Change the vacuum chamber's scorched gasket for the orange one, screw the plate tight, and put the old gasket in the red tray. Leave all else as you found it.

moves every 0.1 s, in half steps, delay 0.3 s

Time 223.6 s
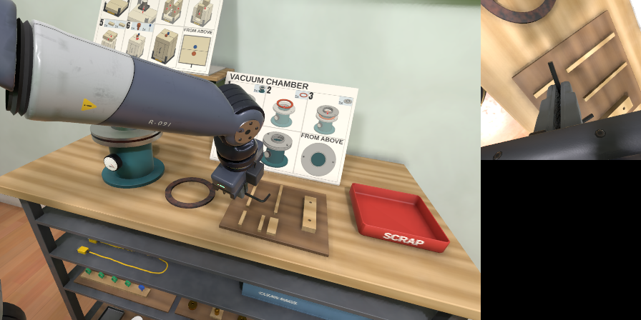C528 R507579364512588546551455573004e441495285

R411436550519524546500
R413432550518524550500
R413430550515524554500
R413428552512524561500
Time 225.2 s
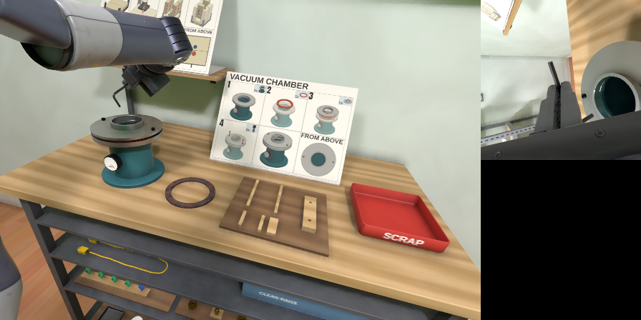C528 R430540416435549559559580499004e442498302

R497534507486504512500
hold
R502502500498500500500
hold
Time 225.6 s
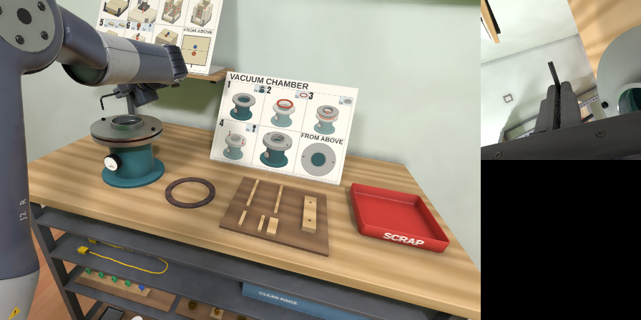C528 R420550425425544549539590479004e444503316

hold
R500510498502504498500
R498520498502506498500
R498518498502506498500
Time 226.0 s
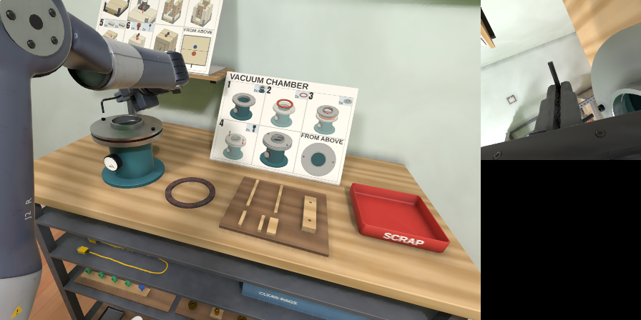C528 R420552425424544549537590476004e444504318

R500512498
R505506495500514500500
R509504494500522500500
R502502498502504500500
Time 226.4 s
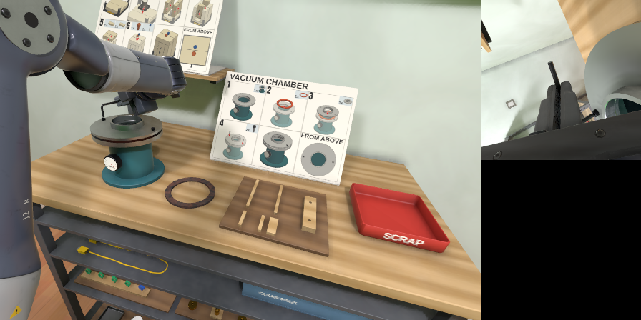C528 R419556425427545551537589475004e444503317

R496502503500486500500
R500502500500496500500
R505500495502512500500
hold
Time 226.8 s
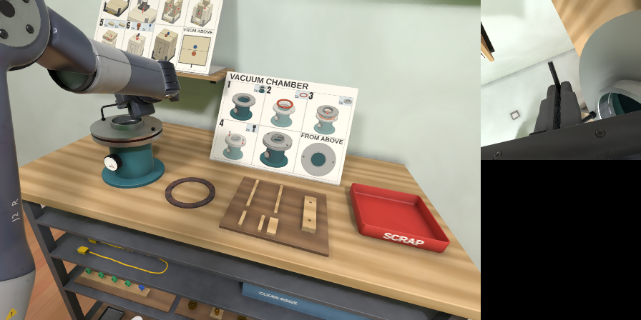C528 R420557425431545557535590473004e443502314

R500502500500498498500
R498504502498492500500
R498504502496492503500
R498502500498494500500
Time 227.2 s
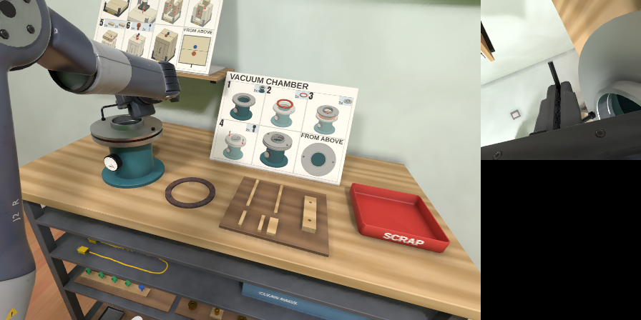C528 R421557425432544558535590473004e443501313

R500502500
hold
hold
R500498498500500500500
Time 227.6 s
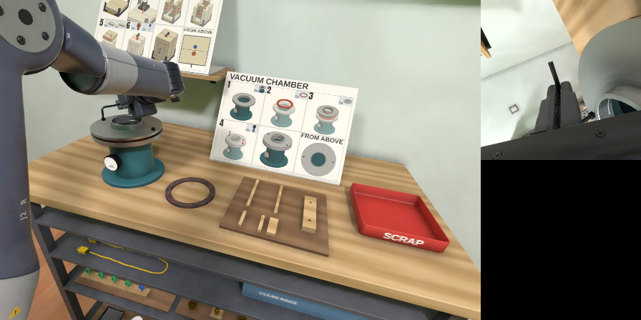C528 R420558425428545553535589472004e444503316

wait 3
R502502500497500496515
R502502500495500495509
R502502500495502493500
R500500498493502491500
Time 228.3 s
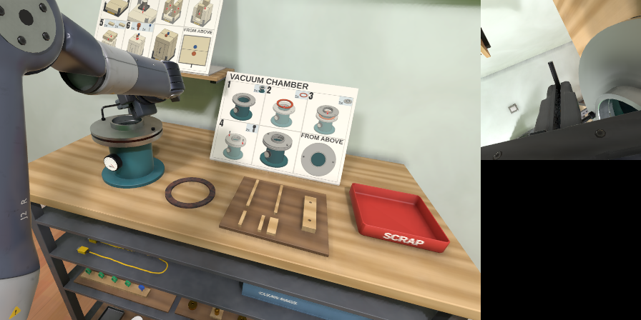C528 R420557425428545553535589472004e444503316

R500502498485500484500
R500506498477500471500
R499506496467500457500
R501504494459500446500
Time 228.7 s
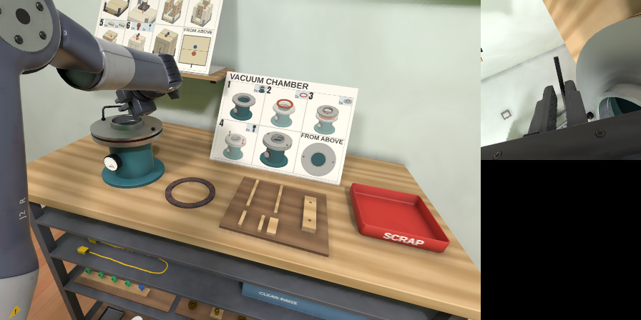C528 R420558425432553551541585467013e443503316

R503506495458500440500
R505506495458500438500
R503504495460498441500
R503502493466496451500
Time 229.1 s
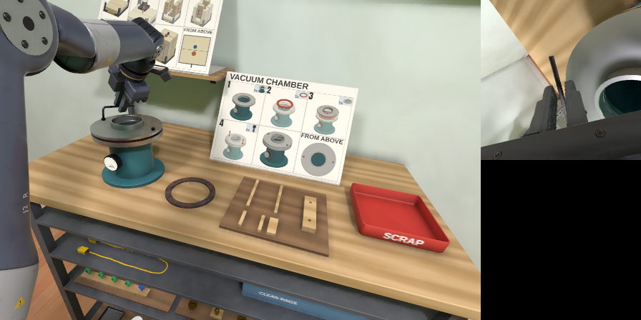C528 R419560425455584532566555448013e439504320

R501502494474496464500
R501500496484496476500
R501500496492498489500
hold
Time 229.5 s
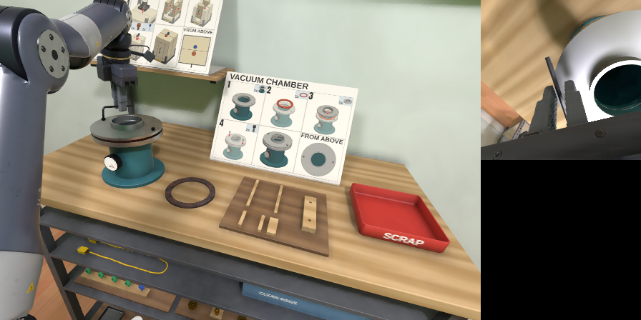C528 R420560424493600506580509441013e432513335

hold
hold
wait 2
R502498498
hold
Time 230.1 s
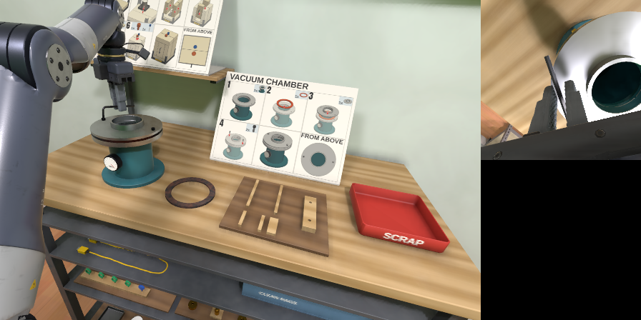C528 R420561423500600500581500441013e429518340

hold
R502498498500500500487
hold
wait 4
R501496496504504497500
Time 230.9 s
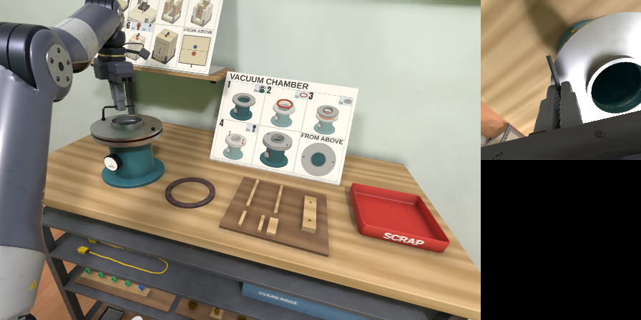C528 R420561423500600500581500441004e429518340

R503492493509510493500
R508490487512526488500
R513492482512548488500
R516494475507560493500
R516498473502564498500
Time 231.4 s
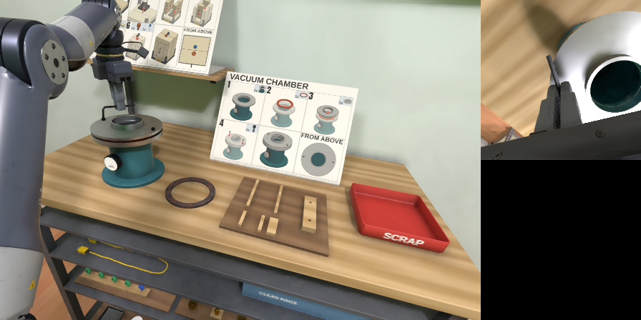C528 R420560423503600504579500439004e428516338

R514498472498566500500
R512500472498566500500
R507500470498566500500
R505500469498566500500
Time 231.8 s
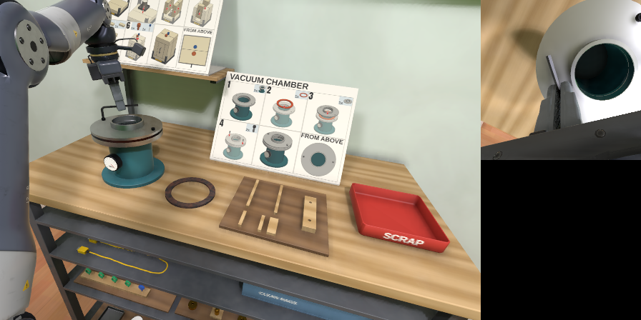C528 R423559419512599507548501413004e428511331

R501500469498566500500
R497500470498566500500
R493500471500566500500
R491500471500568500500
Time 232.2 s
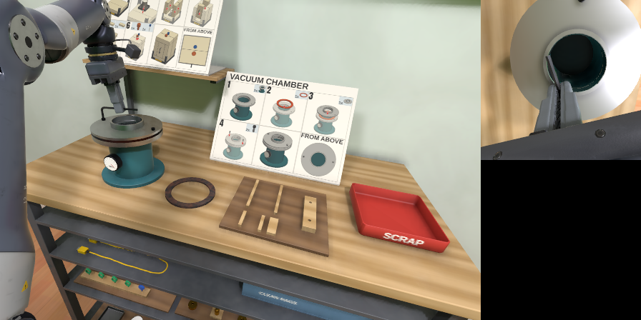C528 R424559414514599501502501400004e428510329

R487500472498568502500
R483500472498568502500
R484500474498560502500
R485500480498546502500
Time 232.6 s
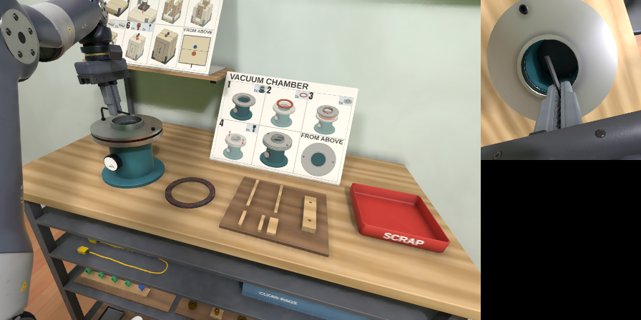C528 R423559408513599495457501410004e428508327

R490500485498530502500
hold
hold
R498500498498490502500
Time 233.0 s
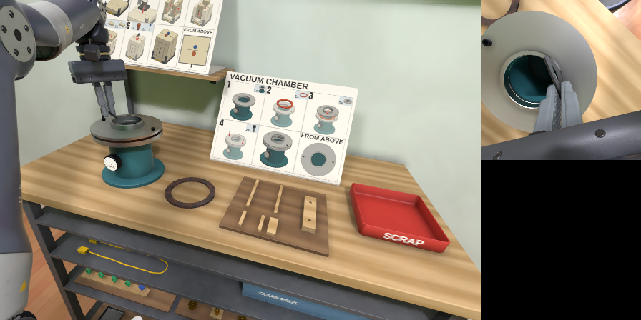C528 R421559405510599491424501435005e428508326

R501500504498476502500
R504500510498468502500
R508500511500468502500
R505500507500478502500
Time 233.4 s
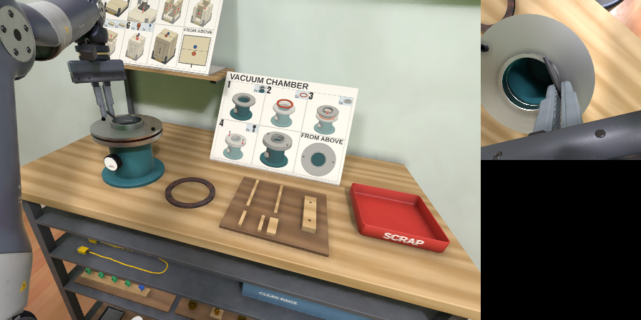C528 R421559404510599490424501435005e428508326

R501496504
R498494502
R498490502
R498488500
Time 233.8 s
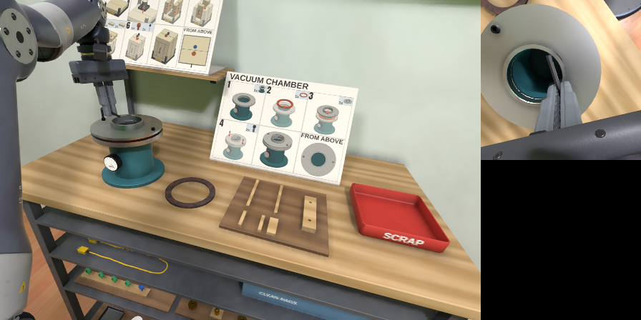C528 R422559406511599491439500421004e428508328

R500488500
R502486500
R502486500
R502490498
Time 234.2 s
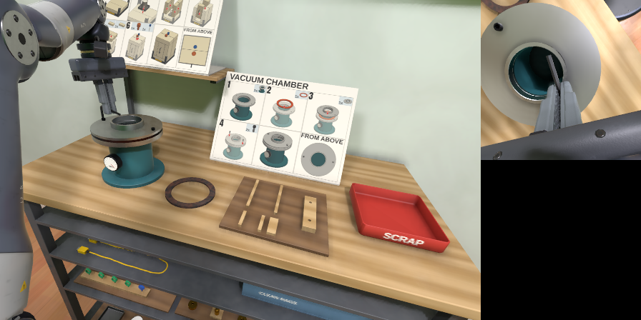C528 R421558406511599491440500420004e428509328

hold
hold
hold
R507488509500474498500
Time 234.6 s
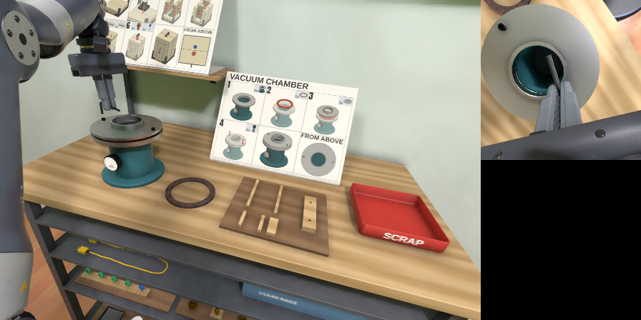C528 R422555406511599491440500420004e428509328

R515480518499446496500
R522480521500432498500
R528484522500428500500
R534492523500424500500
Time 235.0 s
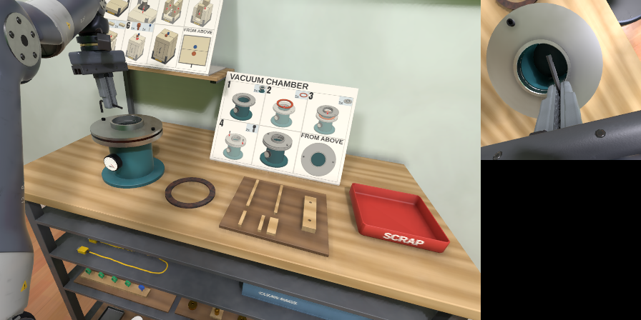C528 R423553408513599493452500413004e428509329

R534498523498420500500
R532498523498416500500
R528498524500412502500
R520498521500410502500
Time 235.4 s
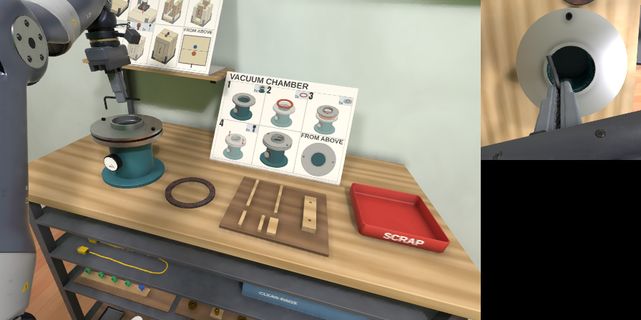C528 R429551413516599501505500400004e429510330

R513498518500410500500
R508500515500408500500
R506500509500406502500
R502500502498406502500
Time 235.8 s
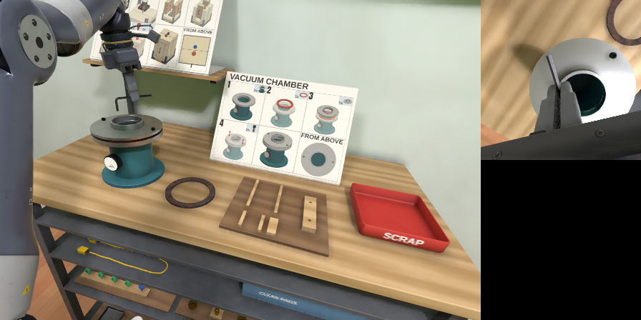C528 R434551419511599510567500426004e432509330

R499498496498406500500
R498498490500406500500
R499498484500408502500
R502498475500410502500
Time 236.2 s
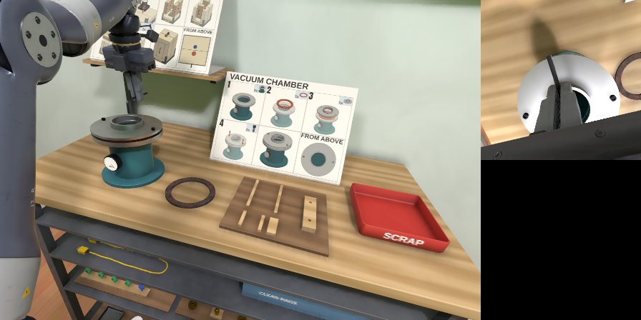C528 R435551420502599515599500487004e434509328

R506498471498412500500
R511500466498414500500
R515500465500418500500
R512504464500422500500
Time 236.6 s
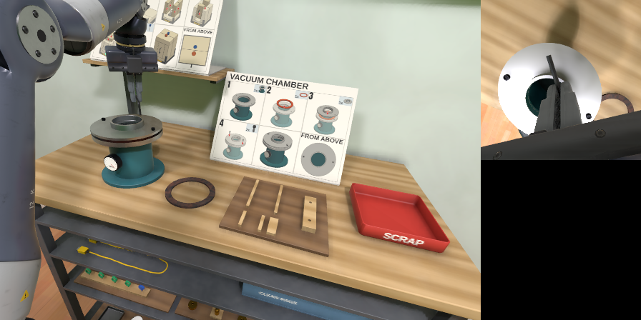C528 R435551417491599513584500555004e437507326

R507510467498426500500
R503514469498430500500
R502514471500440500500
R501508482500462500500
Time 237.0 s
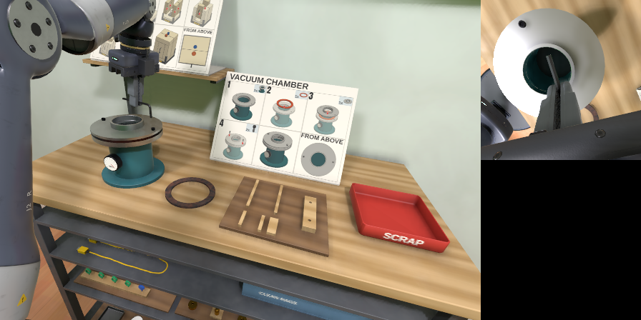C528 R437552409486599505537500593004e438506323

R501502494
hold
hold
R501500492500488502500
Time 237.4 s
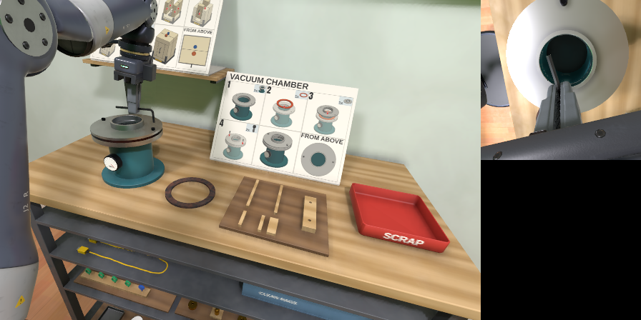C528 R437555405485599500501501600004e439505321

R501502484500472502500
R502502475500458502500
R504504471500450500500
R504502475500456500500
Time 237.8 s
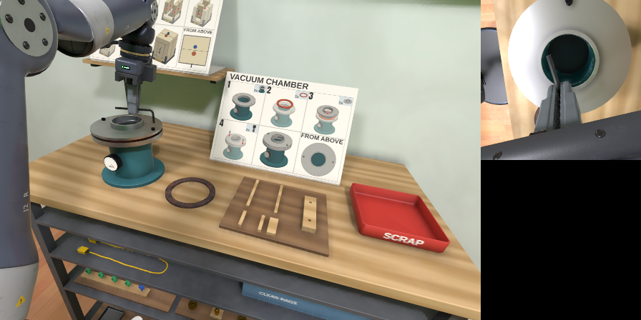C528 R437555404485599499495501600004e439505321

R503502481500468502500
R502500489500482502500
hold
hold
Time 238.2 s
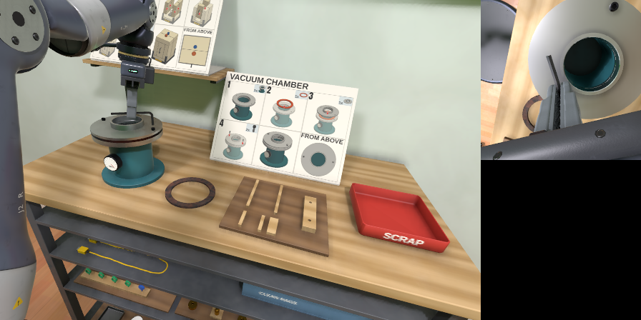C528 R438556399486599494462500593004e439503318

hold
R502504500
R502510500500500498500
R502510500
R500506498
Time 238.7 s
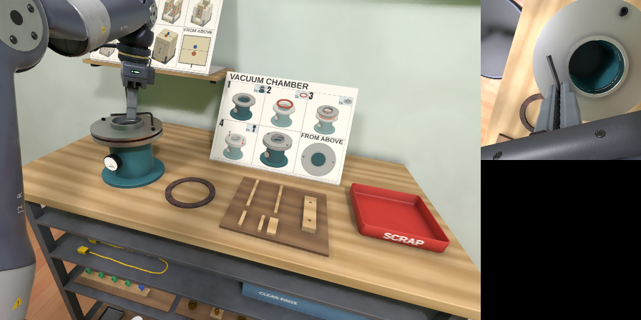C528 R438556398485599493458500591004e439503318

R500506498
R500506500
hold
hold
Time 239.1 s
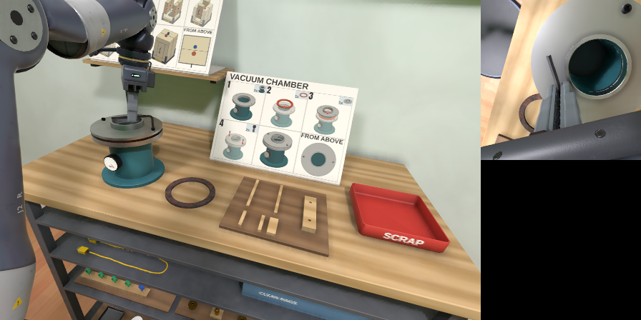C528 R438558398486599493458501591004e439503318

R498500502500508502500
R497500507500516502500
R497500507500520500500
R497500509500522500500
R496500515500536500500
